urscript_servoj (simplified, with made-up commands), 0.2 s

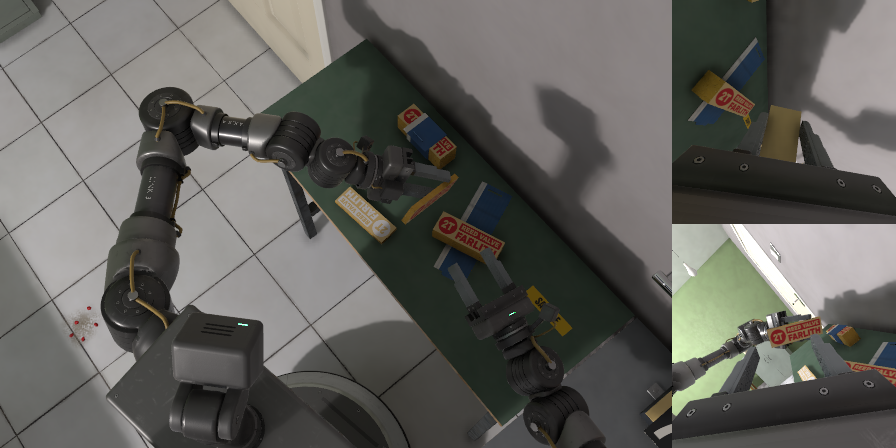R joints 69 51 -104 121 28 5 -88, 500 -73 198, 37 91 17, 85 -25 -47, 72. L joints 76 44 -81 116 -26 -20 13, 593 73 167, 55 -73 -40, 43 -16 89, 44. Torso joints 613. Base. Camera 123 -219 1400, 22 29 -93, 65 -76 -9
right: servoj([1.2017, 0.8922, -1.8096, 2.1175, 0.4960, 0.0930, -1.5368])
right: rq_move(87)
left: servoj([1.3239, 0.7736, -1.4116, 2.0257, -0.4502, -0.3565, 0.2245])
left: rq_move(152)
set_torso([0.613])
set_base([0.000, 0.000, 0.0000])

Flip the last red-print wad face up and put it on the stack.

left: servoj([1.2224, 0.7511, -1.3736, 2.0438, -0.2875, -0.3231, 0.1315])
left: rq_move(166)
set_base([0.000, 0.000, 0.0002])
